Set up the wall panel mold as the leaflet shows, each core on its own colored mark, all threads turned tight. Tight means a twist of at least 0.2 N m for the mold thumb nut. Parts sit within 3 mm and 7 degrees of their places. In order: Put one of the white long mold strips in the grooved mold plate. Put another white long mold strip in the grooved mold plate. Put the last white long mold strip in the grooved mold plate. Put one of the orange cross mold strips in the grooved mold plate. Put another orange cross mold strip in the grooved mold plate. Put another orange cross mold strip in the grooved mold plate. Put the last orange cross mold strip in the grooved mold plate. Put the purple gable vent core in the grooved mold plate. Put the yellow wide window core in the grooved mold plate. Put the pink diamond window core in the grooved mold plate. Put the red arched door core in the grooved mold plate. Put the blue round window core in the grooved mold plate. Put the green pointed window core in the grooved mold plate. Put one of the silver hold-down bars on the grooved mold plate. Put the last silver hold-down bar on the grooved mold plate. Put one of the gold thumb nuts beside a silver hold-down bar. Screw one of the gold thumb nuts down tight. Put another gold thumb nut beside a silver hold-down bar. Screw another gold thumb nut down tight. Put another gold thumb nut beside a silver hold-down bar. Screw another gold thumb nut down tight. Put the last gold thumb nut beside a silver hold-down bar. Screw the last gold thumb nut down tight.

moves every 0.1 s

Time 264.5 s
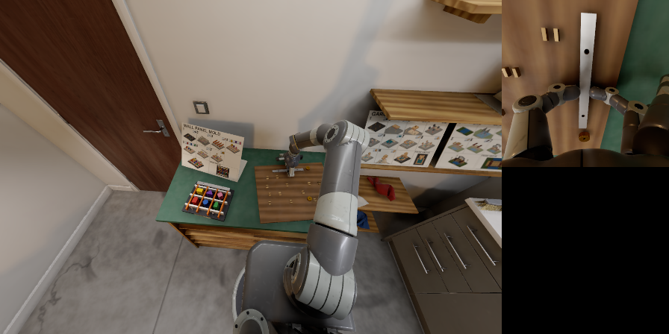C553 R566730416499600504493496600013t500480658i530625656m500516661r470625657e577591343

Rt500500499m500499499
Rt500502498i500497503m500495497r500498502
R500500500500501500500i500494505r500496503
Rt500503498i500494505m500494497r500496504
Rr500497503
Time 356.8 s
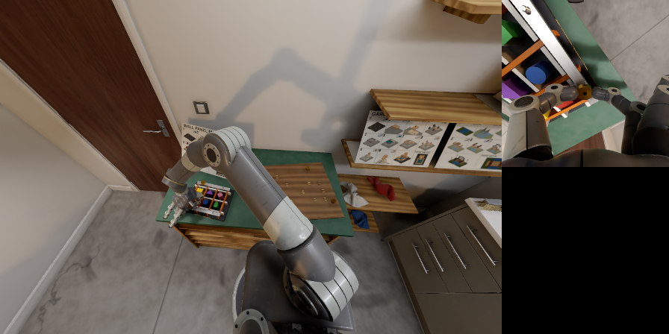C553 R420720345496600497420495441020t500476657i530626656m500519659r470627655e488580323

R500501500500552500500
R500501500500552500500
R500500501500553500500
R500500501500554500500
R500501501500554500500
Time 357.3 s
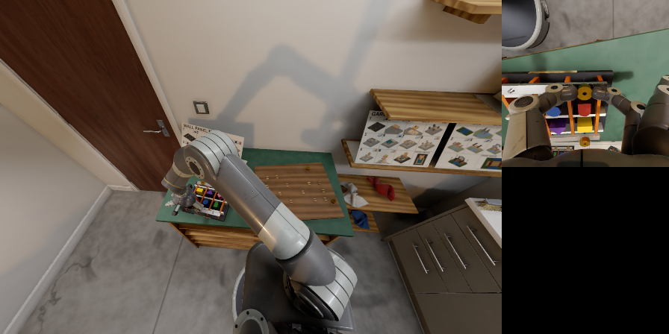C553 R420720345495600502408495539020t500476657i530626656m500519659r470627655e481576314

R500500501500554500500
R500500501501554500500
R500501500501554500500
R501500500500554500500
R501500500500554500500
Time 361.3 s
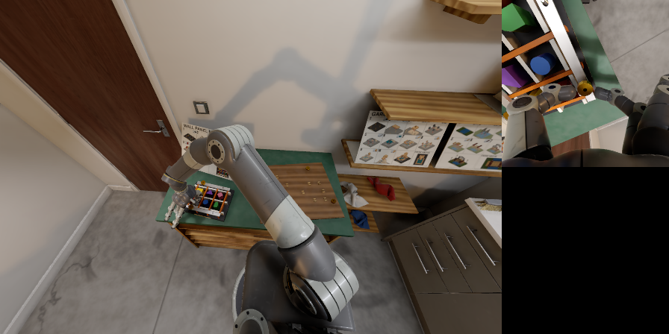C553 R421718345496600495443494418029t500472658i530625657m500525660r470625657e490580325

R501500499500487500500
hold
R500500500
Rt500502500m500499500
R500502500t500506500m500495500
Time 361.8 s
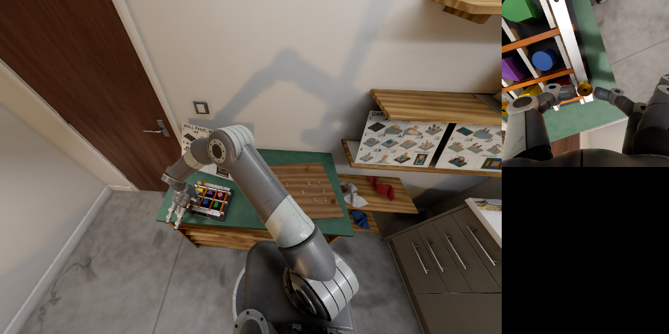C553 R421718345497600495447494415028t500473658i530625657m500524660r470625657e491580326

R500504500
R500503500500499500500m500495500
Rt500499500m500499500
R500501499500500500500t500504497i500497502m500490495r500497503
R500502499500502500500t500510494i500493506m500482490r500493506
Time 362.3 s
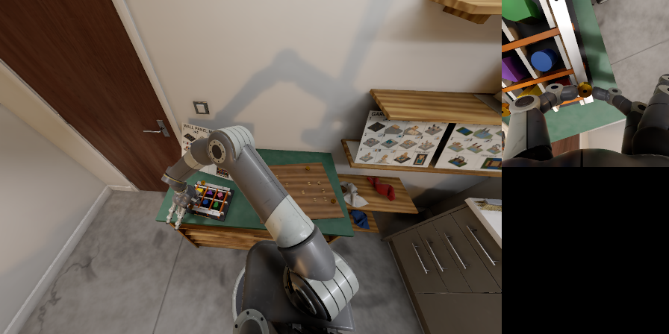C553 R421719345497600495447494415020t500476657i530623658m500520659r470624658e491581326

Rt500513493i500492506m500478488r500493506
Ri500492506m500479489r500492506
Rt500514494i500492506m500478489r500492506
Rt500514493i500492505r500492506
Ri500503498r500503498
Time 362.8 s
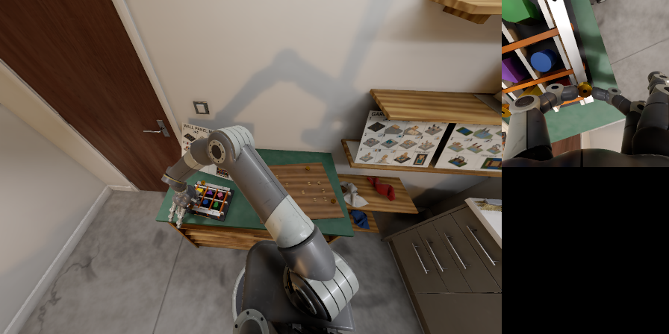C553 R421719345497600495446494416020t500477657i530611667m500520659r470612667e490581326

Ri500512490m500478488r500510492
Ri500512491r500509493
Ri500509492r500507494
Ri500505496r500506494
hold
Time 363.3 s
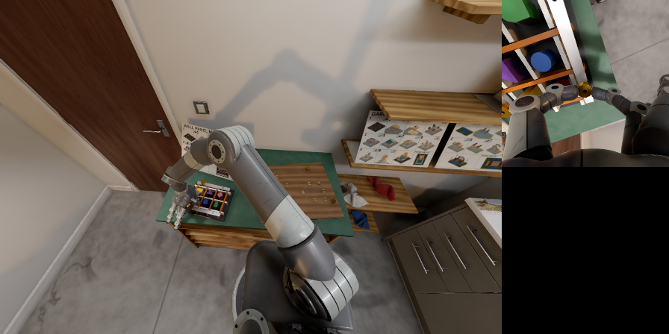C553 R421719345497600495446494416020t500477657i530626656m500520659r470622660e490581326

Rr500505496
hold
hold
hold
R500501500500522500500
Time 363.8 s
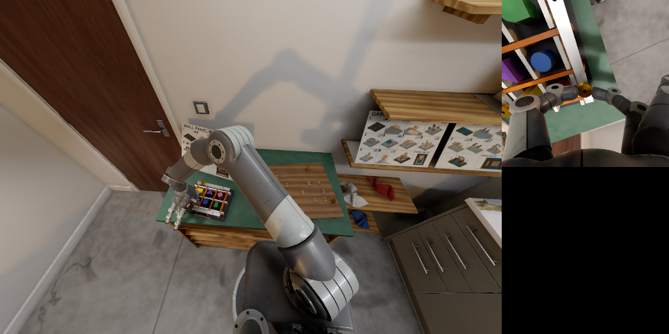C553 R420719345496600495442494419020t500477657i530626656m500520659r470626655e490581326

R500501500500543500500
R500501500500550500500
R500501500500552500500
R500501500500552500500
R500501500500552500500
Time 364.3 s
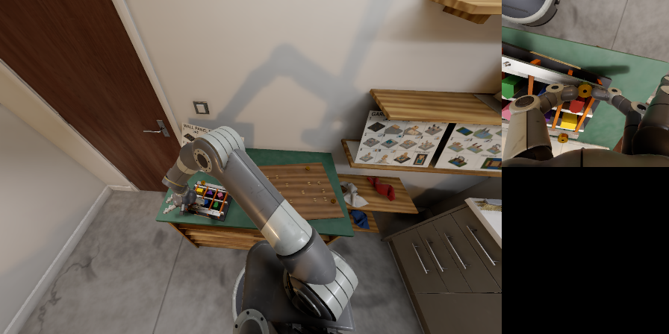C553 R420719345494600500400494503020t500477657i530626656m500520659r470626655e484576318

R500501500500552500500
R500501500500553500500
R500501500500554500500e480498473
R500501500500555500500
R500501500501555500500
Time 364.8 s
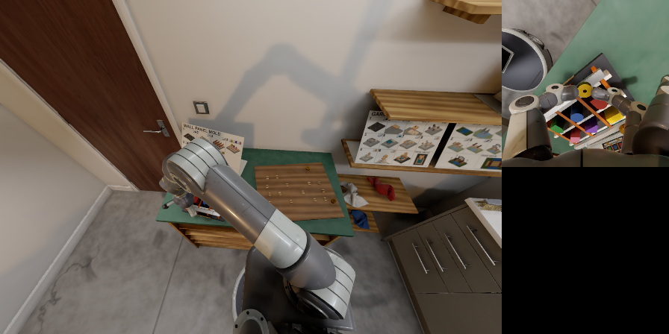C553 R421719345498600505453495588020t500477657i530626656m500520659r470626655e475574304

R500501500501554500500
R500501500500554500500
R500501500500554500500
R500501500500555500500
R500501500500555500500
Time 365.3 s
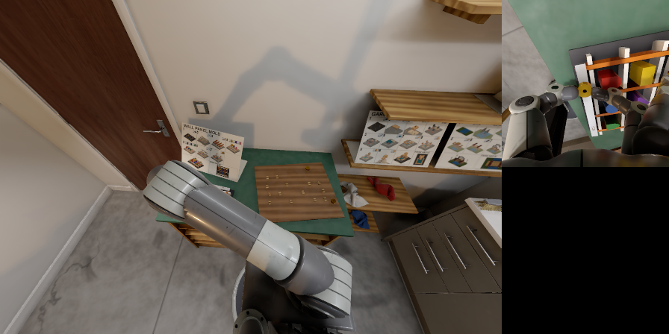C553 R421719345503600504554495584020t500477657i530626656m500520659r470626655e466578292

R500501500500554499500
R500501500500554499500
R500501500501554500500
R500501500501554500500
R500501500500539500500
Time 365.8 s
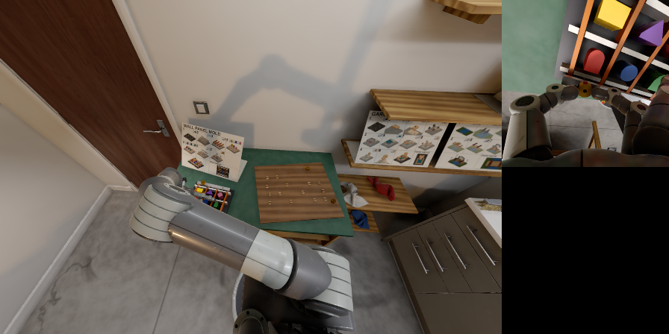C553 R421719345506600500600494497019t500477657i530626656m500520659r470626655e459584283

R500501500500517500500
hold
hold
R500499500t500510495m500484492
R500497500500495499500t500503499m500495498
R500497500500476499500t500499500m500501500
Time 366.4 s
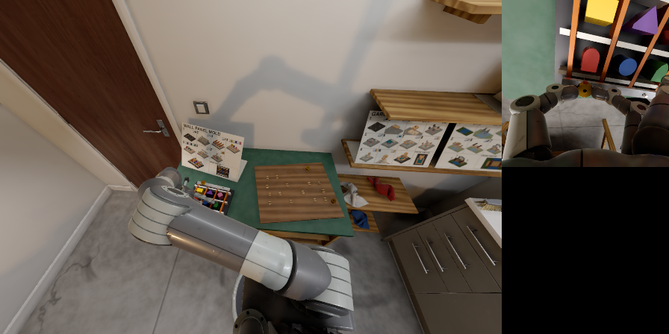C553 R421718345506600500599494492019t500477658i530626656m500520660r470626655e458585282

R500498500500455500500t500497500m500502500
R501499500499446500500t500496500m500504500
R501500500500445500500t500496500
R500500500500446500500m500503500r500499501
R500499500500446500500i500499501
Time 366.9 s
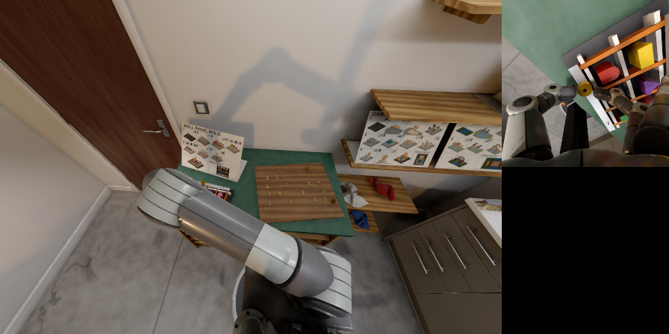C553 R421718345504600505563494578027t500473657i530626656m500524660r470626655e464579289

R500500500500446500500m500501500
R500500500500446500500r500499501
R500500500500446500500
R500499500499446500500
R501500500499446500500
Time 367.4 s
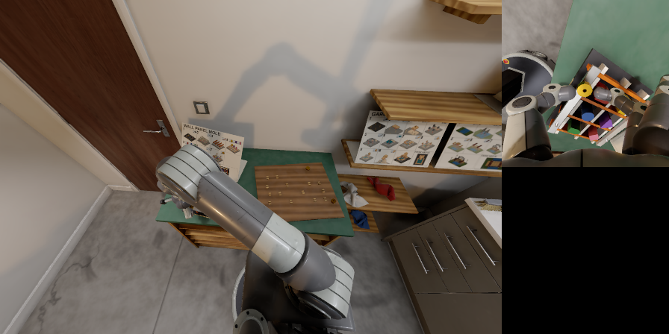C553 R421718345498600506463494593029t500472657i530625656m500524660r470625656e473574301

R501500501500446500500
R500500500500446500500
R500499500499446500500
R500500500499446500500
R501500500500446500500
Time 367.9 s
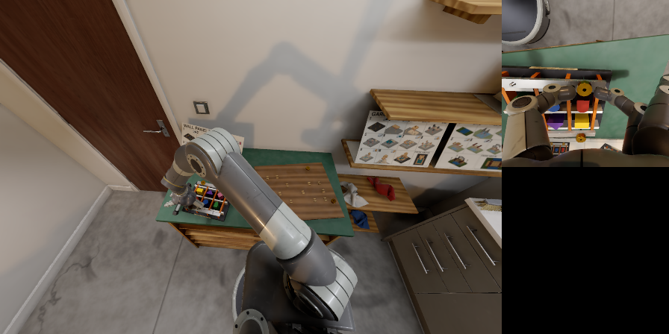C553 R420718345494600501401494512029t500472657i530625656m500524660r470625657e483574315

R501500499500447500500
R500500500500448500500
R500500501499449500500
R501501500499451500500
R500500500500467500500
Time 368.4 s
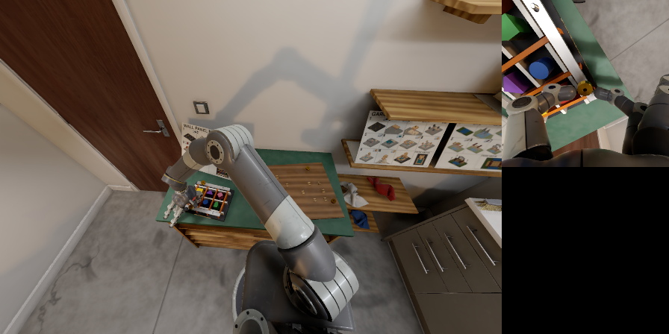C553 R421718345496600496437494423029t500472657i530625656m500524660r470625657e491580325

R500500499500487500500
hold
hold
hold
hold
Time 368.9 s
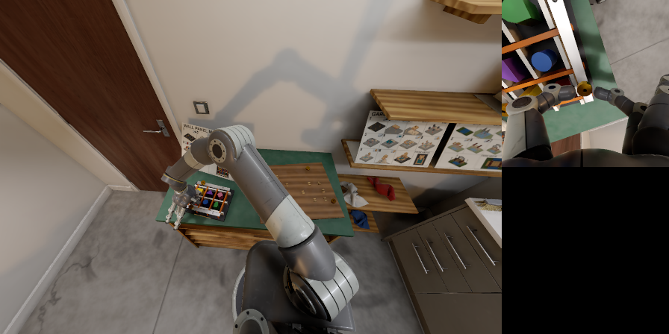C553 R421718345497600495446494416029t500472657i530625656m500524660r470625657e491580326

R500502500t500505500m500495500
R501504500
R501503500500499500500
R500501500t500499500m500499500
R500501500500501500500t500503498i500497502m500491496r500496503
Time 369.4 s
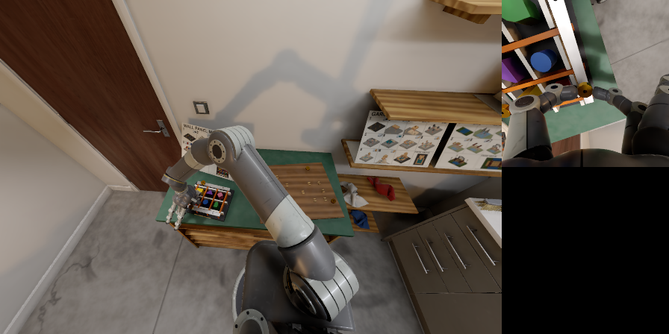C553 R421719345497600495446494416023t500475657i530625657m500521660r470625657e491581326

R500501500500502500500t500509495i500494505m500483491r500493506
Rt500513493i500493506m500478487r500493506
Rt500513494i500492506m500479488r500492506
Rt500514494i500492506m500478488r500492506
Ri500492506r500492506
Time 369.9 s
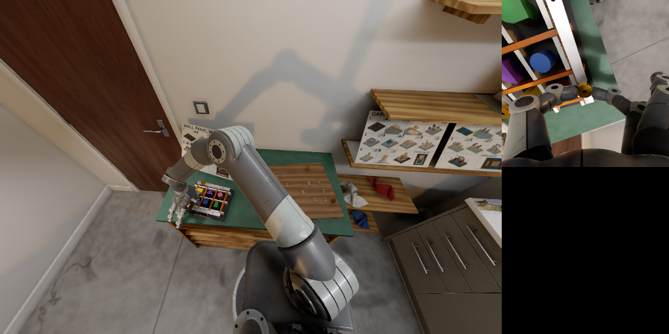C553 R421719345497600495445494417020t500476657i530614665m500520659r470614666e491581326

Ri500508494r500508494
Ri500512490r500512490
Ri500511491
Ri500506494r500507494
Ri500503497
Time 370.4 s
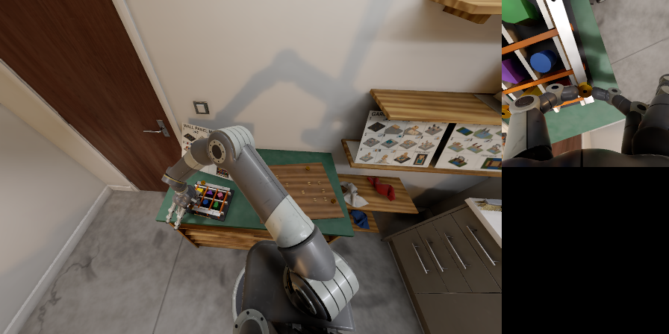C553 R421719345497600495445494417020t500477657i530625657m500520659r470626656e491581326

hold
hold
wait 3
R500501500500522500500
R500501500500543500500
R500501500500551500500
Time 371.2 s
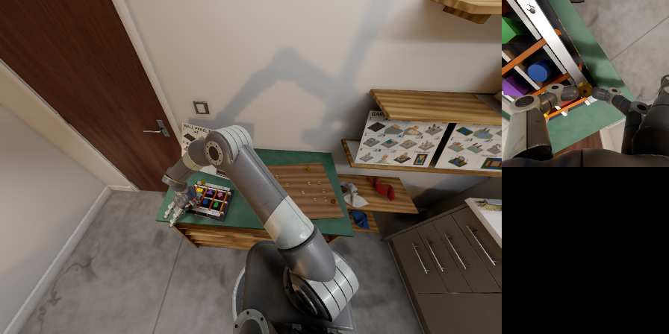C553 R421719345496600497421495438020t500477657i530626656m500520659r470626656e489579324

R500501500500552500500e485490480
R500501500500553500500
R500501500500554501500
R500501500500554501500
R500501500500554500500
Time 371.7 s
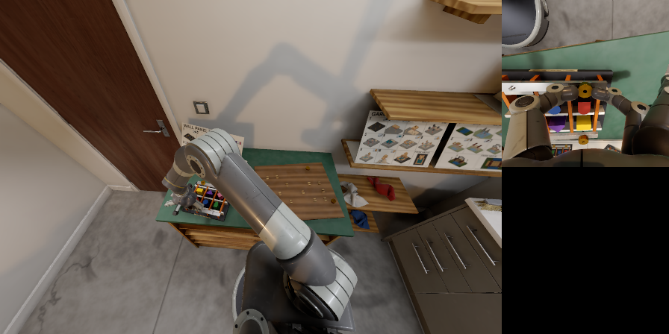C553 R421719345494600502407494536020t500477657i530626655m500520659r470626656e480574312

R500501500500555500500
R500501500500555500500
R500501500500554500500
R500501500501554500500
R500501500501554499500
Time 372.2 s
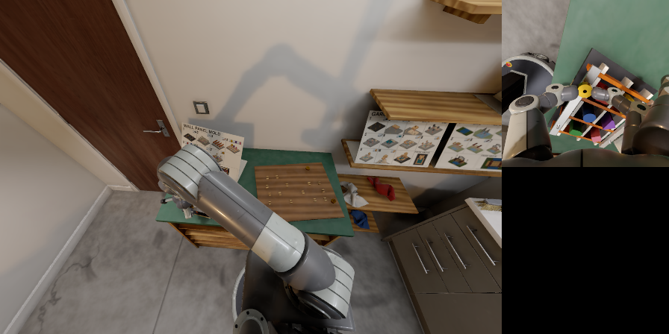C553 R421719345499600506487494599020t500477657i530626655m500520659r470626656e470575299

R501501500500554499500
R501501500500554500500
R501501500501554500500
R500501500501555500500
R500501500500555500500
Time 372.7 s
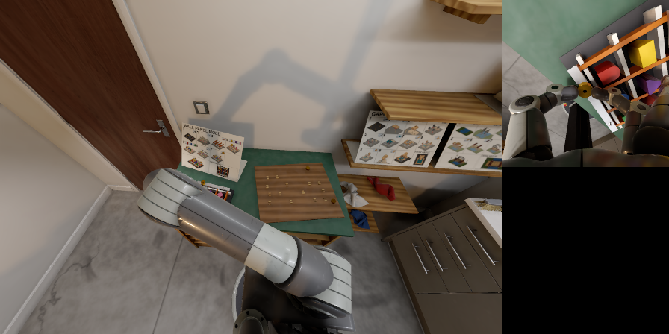C553 R421719345505600503580494560020t500477657i530626656m500520659r470626656e462581288

R500501500500554500500
R500501500500553499500
R500500500500537499500
R500500500500514500500
R500501500500502500500
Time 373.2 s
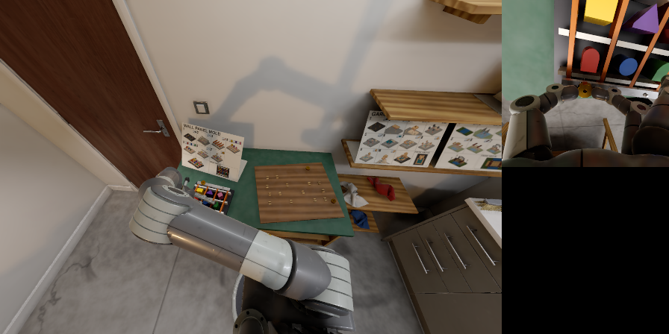C553 R421719345506600499599494488020t500477657i530626656m500520660r470626656e458586283

hold
Rt500512494m500480489
R500499500t500505498m500490496
R500497500t500499500m500499500
R500497500500483500500t500498500m500502500
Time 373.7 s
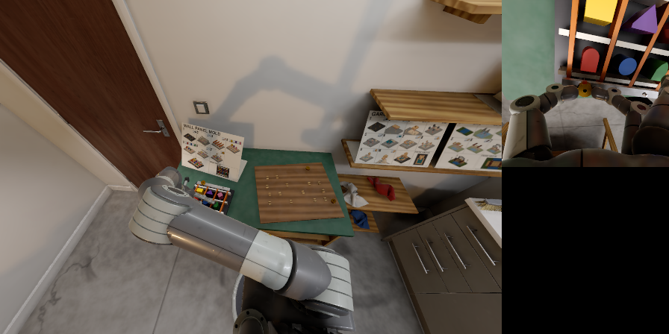C553 R421718345506600499599494492020t500476657i530626655m500520660r470626656e458585282

R500498500500460500500t500497500m500503500
R501500500500448500500t500496500m500504500
R501500500500446500500
R500500500500445500500i500499501m500502500r500499501
R500499500500445500500m500502500
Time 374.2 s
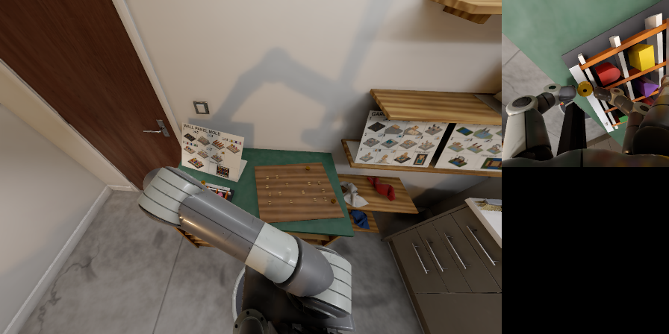C553 R421718345504600505560494580028t500473657i530626656m500524660r470626656e464579289

R501500500500446500500m500501500
R500499500500446500500
R500500500500446500500
R500499501500446500500
R501500500499447500500
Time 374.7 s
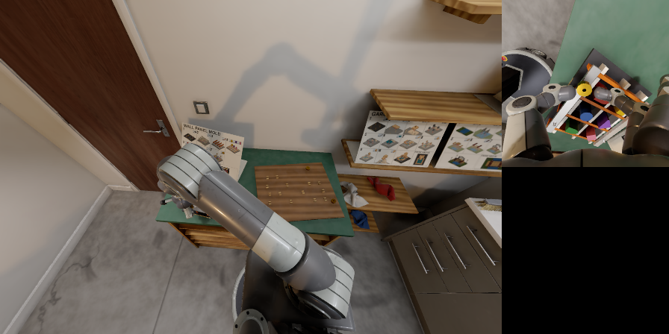C553 R421718345498600506459494591029t500472657i530625656m500525660r470625656e472574300

R500500499499447500500
R500500500500446500500
R500500500500446500500
R501500500499446500500
R500499500499446500500
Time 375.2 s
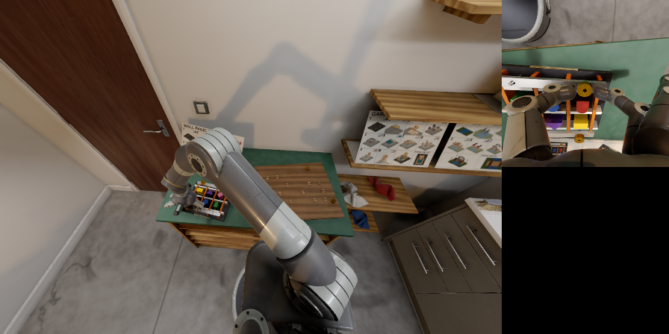C553 R421718345494600501401494509029t500472657i530625656m500525660r470625656e482574314

R500500500500447500500
R500500500500448500500
R501500500499449500500
R501500500499450500500e510510515
R501500500500460500500
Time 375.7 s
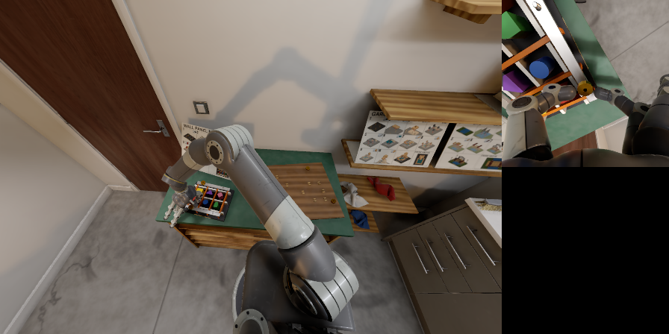C553 R421718345496600495437494423029t500472657i530625656m500525660r470625656e490579324

R500500499500481500500
R500501500500496500500
R500500500
hold
R500501500t500505500m500495500
R500503500
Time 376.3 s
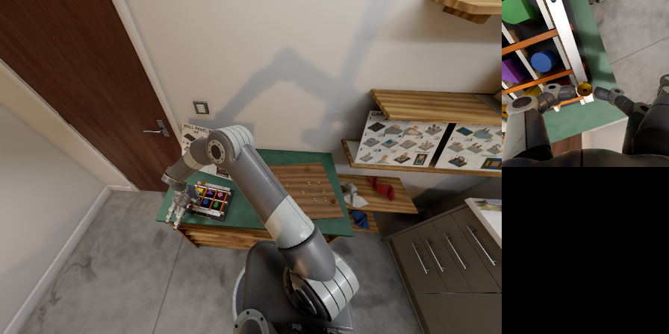C553 R421718345497600495445494417028t500473657i530625656m500524660r470625656e490580326

R500504500m500495500
R500502500500499500500t500499501m500499500
Rt500503499i500497503m500492497r500498502
R500501500500501500500t500508496i500494505m500484492r500494505
R501501500500502500500t500514493i500493506m500478487r500491508
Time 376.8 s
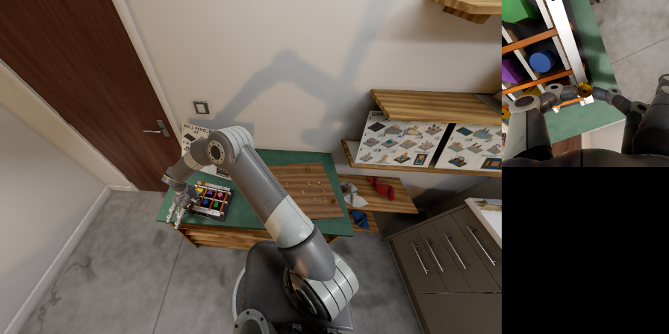C553 R421719345497600495445494417020t500476657i530623659m500520659r470623658e490581326

Rt500513493i500492506m500479488r500492507
Rt500515493i500492506m500478488r500492506
Ri500492506r500492506
Ri500492505r500494505
Ri500511491m500477488r500505496
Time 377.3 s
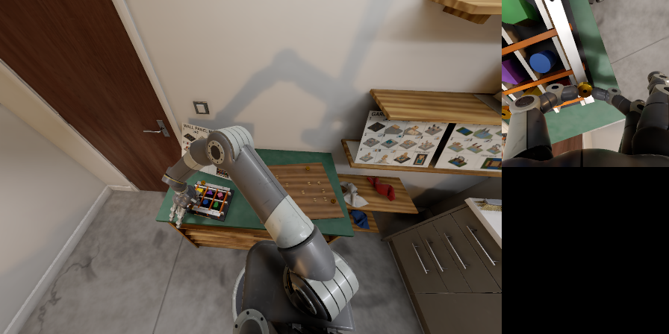C553 R421719345497600495444494417019t500477657i530611668m500520659r470609670e490581326

Ri500513490r500505496
Ri500511491r500509493
Ri500506495r500510492
Ri500504497r500511491
Ri500502498r500509492
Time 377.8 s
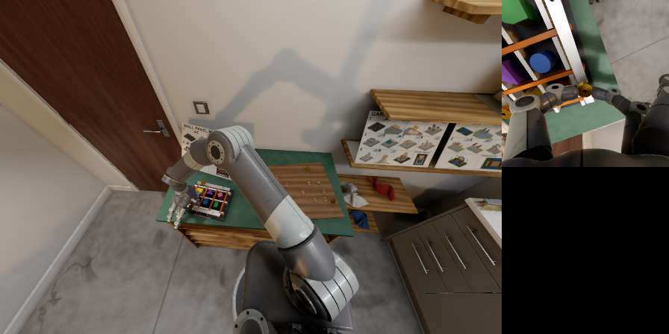C553 R421719345496600495444494417019t500477658i530625656m500520660r470621660e490581326

Ri500501499
hold
hold
hold
R500501500500522500500
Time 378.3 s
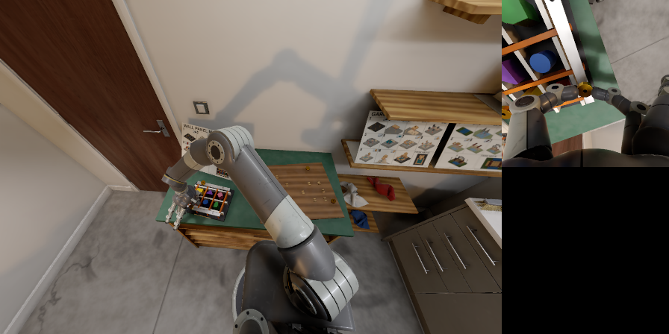C553 R421719345496600496440494420019t500477658i530626655m500520660r470626655e490581325

R500501500500543500500
R500501500500551500500
R500501500500552500500
R500501500500553500500
R500501500500554500500
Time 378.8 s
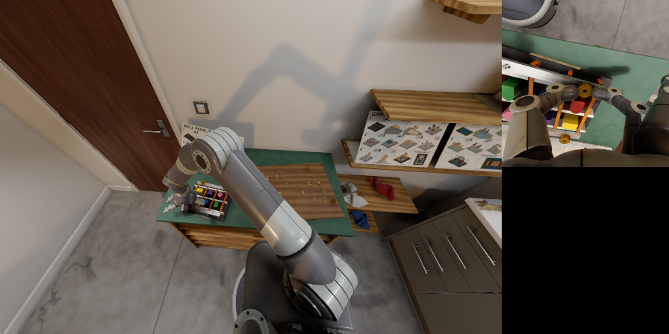C553 R420719345494600501400494507019t500477658i530626655m500520660r470626655e484576317

R500501500500554500500
R500501500500554500500
R500501500500555500500
R500501500500555500500
R500501500501554500500
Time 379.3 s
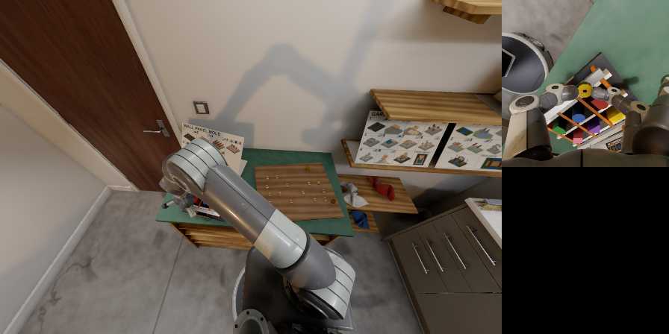C553 R421719345498600505457495590019t500477658i530626655m500519660r470626655e474574304

R500501500501554500500
R500501500500554500500
R500501500500554500500
R500501500500555500500
R500501500500555499500
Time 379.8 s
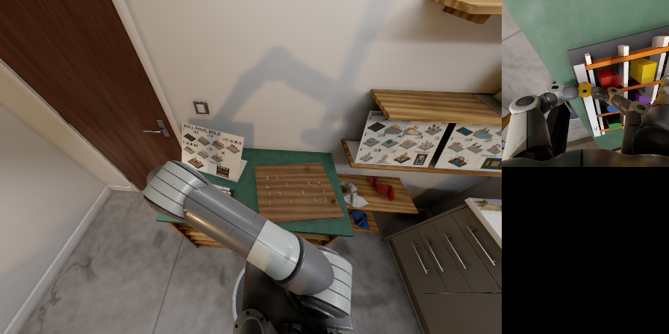C553 R421719345503600504558495581019t500477658i530626655m500519660r470626655e465578292

R500501500500554499500
R500501500500554500500
R500501500500554500500
R500501500500554500500
R500501500500538499500
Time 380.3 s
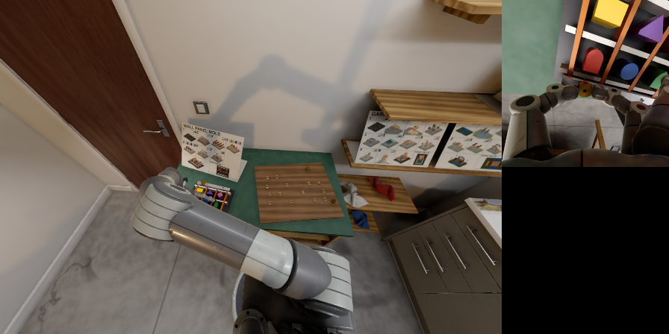C553 R421719345505600499600494493019t500477658i530626655m500519660r470626655e459585284

R500501500500514499500e495508494
hold
hold
R500499500t500513493m500479489
R500497500500496500500t500506497m500490496
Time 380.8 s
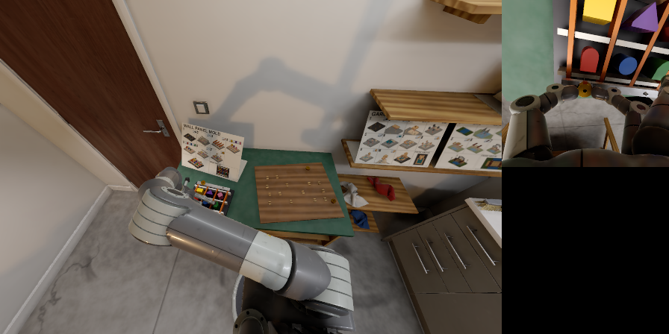C553 R421719345506600499599494488019t500477658i530626655m500519660r470626655e458586282

R500497500500476500500t500499500m500499500
R500498500500455500500t500498500m500502500
R501499500500447500500t500496500m500503500
R501500500500445500500t500495500m500505499
R500500501500445500500m500504500
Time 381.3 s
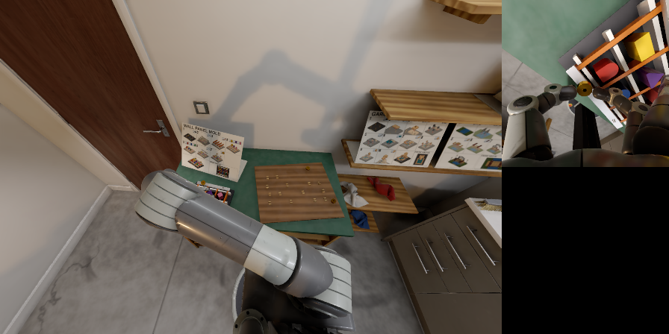C553 R421718345505600504572494569026t500473658i530626655m500523660r470626655e462580287

R500500500500446500500t500498500i500499501r500499501
R501500500500446500500
R500499500500446501500t500501500
R500500500499446500500r500499501
R500500500500446500500
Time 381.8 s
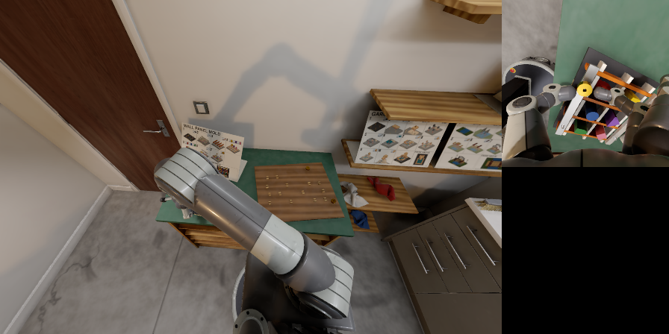C553 R421718345499600506475494597028t500473657i530625656m500525660r470625656e470575298

R500500500500446500500
R501499500499446500500
R500499501499446500500
R500500500500446500500
R500500499500446500500
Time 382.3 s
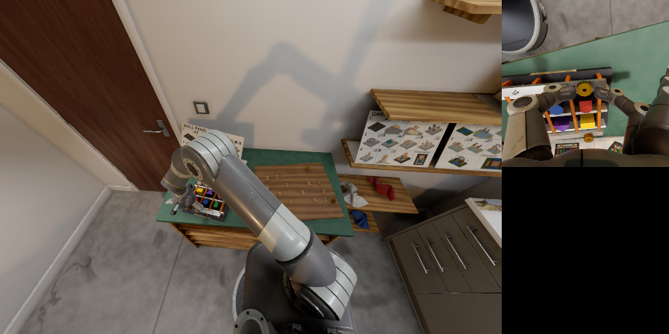C553 R420718345495600502403494525028t500473657i530625656m500525660r470625657e480574311

R501500499500446500500
R501500501499447500500
R500500501499448500500
R500500500500450500500
R501501499500451500500
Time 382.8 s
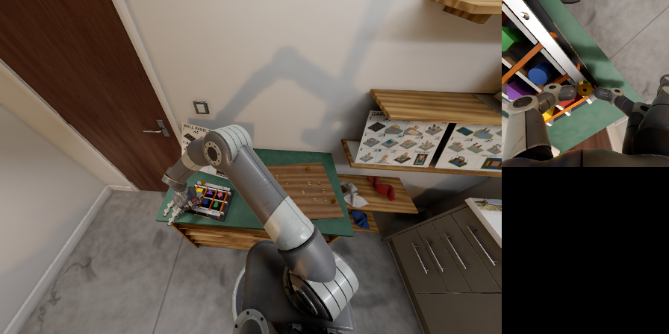C553 R421718345496600496428494431028t500473657i530625656m500525660r470625657e489578323

R501500500500466500500
R500500500500487500500
hold
R500500499
hold
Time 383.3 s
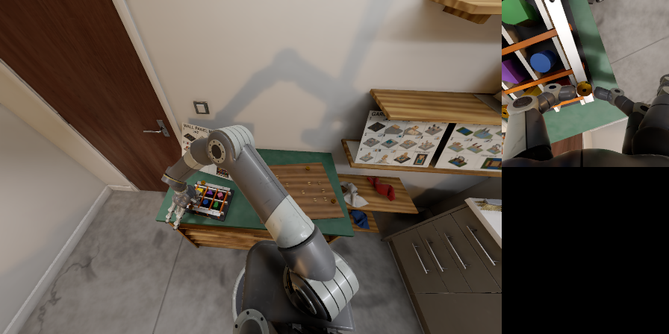C553 R421718345496600496444494417028t500473657i530625656m500525660r470625657e491580326

hold
R500502500t500505500m500495500
R500504500
R500503500500499500500m500495500
Rt500500499i500499501m500496498r500499501
